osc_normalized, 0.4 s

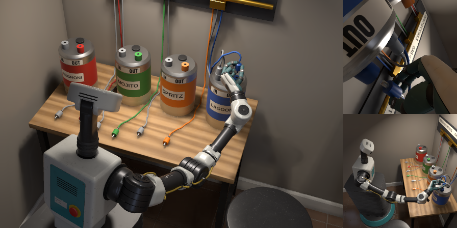R 815 -165 1063, 93 4 36, -9 99 12, 15, tips 17 30 124, 23 62 126, 5 57 124, -10 43 56, -22 42 51. Base. Camera -631 -712 2242, 62 37 -69, 53 -85 3

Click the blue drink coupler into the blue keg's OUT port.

[0.004, -0.009, -0.049, 0.017, 0.056, 0.008, 1.00, 0.000, 0.000, 0.000, 0.000, 0.000, 0.000, 0.000, 0.000, 0.000, 0.000, 0.000, 0.000, 0.000, 0.000, 0.000, 0.000, 0.000, 0.000]
